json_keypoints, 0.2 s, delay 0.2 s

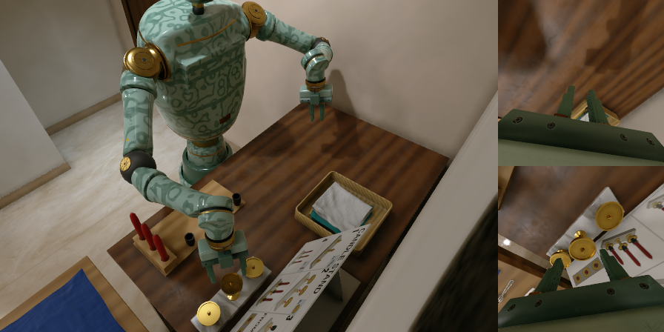R 605 -436 136, 19 -11 -98, 54 84 1, 68. L 438 206 179, 19 1 -98, 87 46 18, 24. Base. Camera 897 -651 897, -48 50 -72, 74 67 -2
{"right": {"points": [582.8, -423.5, 252.8, 581.1, -473.4, 135.0, 629.2, -399.1, 136.1]}, "left": {"points": [414.8, 204.9, 296.8, 457.4, 215.9, 183.0, 418.8, 195.6, 175.2]}, "base": [0.0, 0.0, 0.000]}

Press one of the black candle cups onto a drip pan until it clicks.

{"right": {"points": [514.4, -410.3, 261.6, 511.0, -457.2, 143.9, 559.3, -391.6, 144.6]}, "left": {"points": [414.3, 204.7, 297.0, 456.9, 215.8, 183.2, 418.4, 195.4, 175.4]}}
